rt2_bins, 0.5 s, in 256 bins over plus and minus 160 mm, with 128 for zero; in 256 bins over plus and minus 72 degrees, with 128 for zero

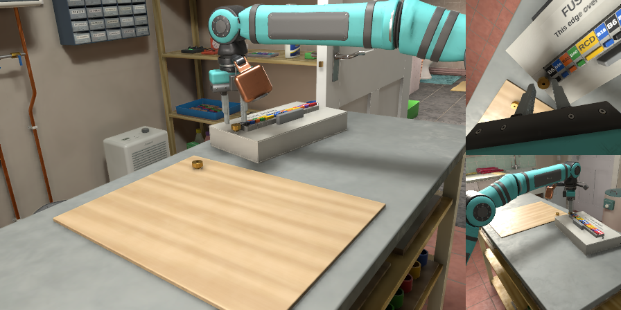R 933 220 94, 0 0 -100, -57 -82 0, 32. Base. Camera 235 954 377, 65 -67 -35, -73 -68 -6

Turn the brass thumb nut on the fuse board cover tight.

0 128 128 128 128 128 174 180 128 128 128
